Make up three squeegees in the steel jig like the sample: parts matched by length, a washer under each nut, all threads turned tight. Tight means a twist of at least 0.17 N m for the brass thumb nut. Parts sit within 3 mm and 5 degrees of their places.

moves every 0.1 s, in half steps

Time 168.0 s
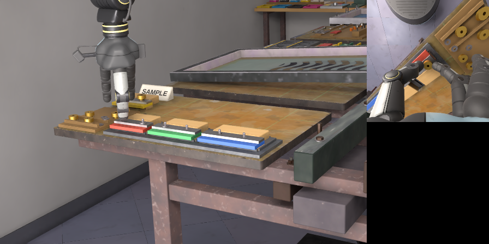C517 R458590602500600503493497600019t500478676i530609669m500521678r470608669e423419560

R500500500498602499500
R500500500500602500500
R498498499500604500500
R498500499500604500500
R497500501498602499500
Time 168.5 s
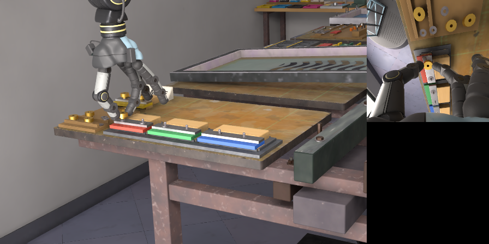C517 R458591602502600502578497563019t500478676i530609669m500521678r470608669e416418570

R500500500498602499500
R500500500500602500500
R499500502500604500500
R499500502500604500500
R499500502498602499500
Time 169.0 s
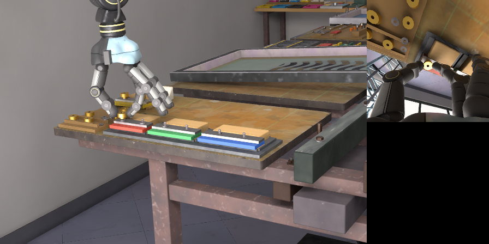C517 R458591602502600499596498471019t500478676i530609669m500520678r470608669e410418580

R500500500498602499500
R500498500500604500500
R500498500500606500500
R500500500500608500500
R501500503498608499500
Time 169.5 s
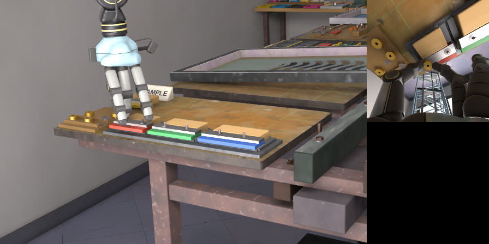C517 R458590602500600498529498404019t500478676i530609669m500520678r470608669e404420590

R502500501498608499500
R500500500500608500500
R501500498500608500500
R503498499498608499500
R500498500498604499500
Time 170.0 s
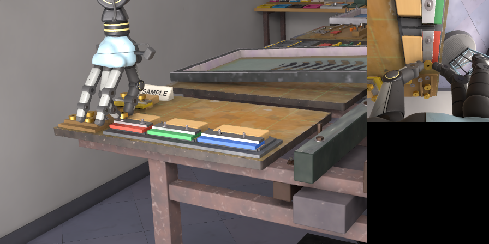C517 R458590603498600498442497419019t500478676i530609669m500520678r470608669e398423602

R500500500501586498500
R501500498501562498500
R501500498500532500500
R500500500499510502500
hold
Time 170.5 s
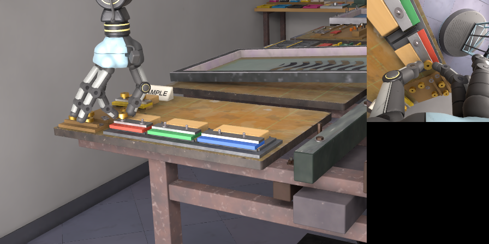C517 R458591603497600499410497456019t500478676i530609669m500520678r470608669e396425607

R500498500500500500500
hold
Rt500502499i500499500m500495498
R501500498500494500500t500501500m500498500
R499500497500486500500t500499500i500501500m500501500
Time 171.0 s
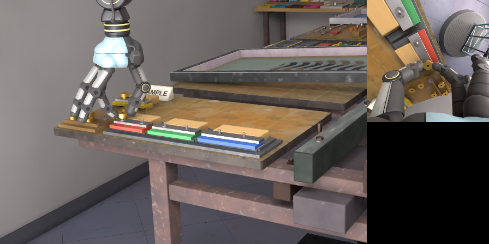C517 R458591603497600499412497453020t500477676i530608669m500521678r470608669e396425607

R498498499500474500500
R500500500500456500500t500499500m500501500
R500500500500430500500t500499500m500501500
R501500498500406500500t500497500i500500499m500503500
R499500497500394500500i500501499
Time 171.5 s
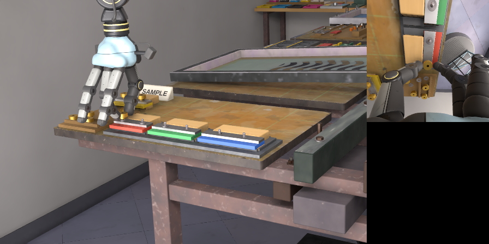C517 R458590602499600497455497411025t500475676i530609669m500524678r470608669e398423601

R498500499500394500500i500500499
R500500500502394501500i500505496r500506496
R500498500502394501500i500510493r500511492
R499498497500394500500i500512491r500512492
R500500500500394500500i500509493m500499500r500510493
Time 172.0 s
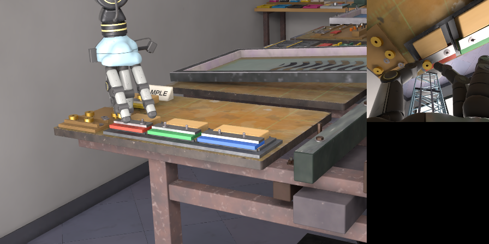C517 R458590602501600498551497414028t500473676i530620661m500525678r470620661e404419590

R499500502500392500500i500504496r500506495
R500500500500394500500i500505496r500503497
R498498499500394500500r500502498
R500500500502396501500r500505496
R501500498502398501500
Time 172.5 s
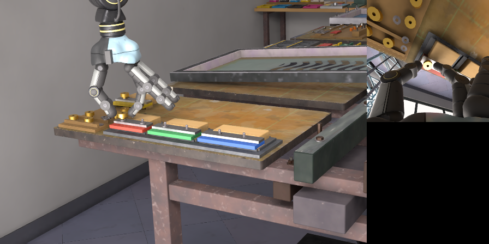C517 R458591602503600500600497495027t500473676i530625657m500524678r470623658e410418580

R501500498500398500500r500502498
R498500499500398500500
R500500500499398502500
R501500498501400503500
R501500498502400501500
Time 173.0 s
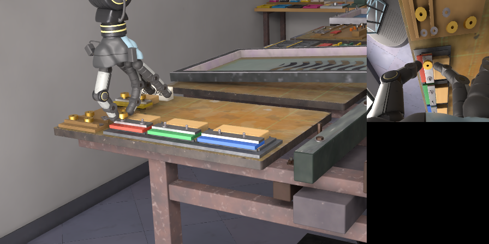C517 R458590602501600502561498579027t500473676i530625657m500524678r470624657e416418570

R501500498502398501500
R500500500500398500500
R500500500500396500500
R500500500502396501500
R501500498502394501500
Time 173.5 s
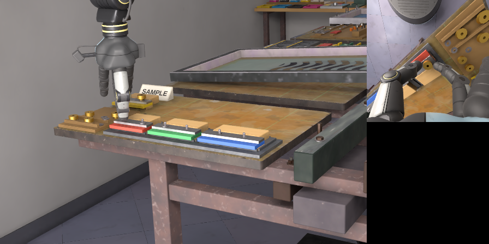C517 R458590602499600502469498595027t500473676i530625657m500524678r470624657e423419560

R503500499502394501500
R500500500501394498500
R499500502501394498500
R498500499500394500500
R500500500502394501500
